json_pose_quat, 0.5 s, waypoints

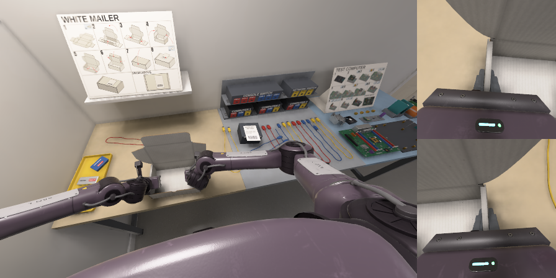R 446 -32 23, 55 -4 -83, -8 -100 0, 9. L 453 188 22, 55 -5 -83, -9 -100 0, 9. Base. Camera 125 -16 688, 61 -14 -78, -22 -98 0
{"right": {"position": [0.446, -0.032, 0.023], "rotation": [0.011, 0.957, -0.039, 0.287], "gripper": 0.009}, "left": {"position": [0.453, 0.188, 0.022], "rotation": [0.013, 0.956, -0.041, 0.289], "gripper": 0.009}, "base": [0.000, 0.000, 0.000]}

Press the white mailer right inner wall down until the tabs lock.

{"right": {"position": [0.447, -0.033, 0.007], "rotation": [0.014, 0.952, -0.044, 0.303], "gripper": 0.024}, "left": {"position": [0.452, 0.187, 0.014], "rotation": [0.013, 0.953, -0.043, 0.300], "gripper": 0.008}}
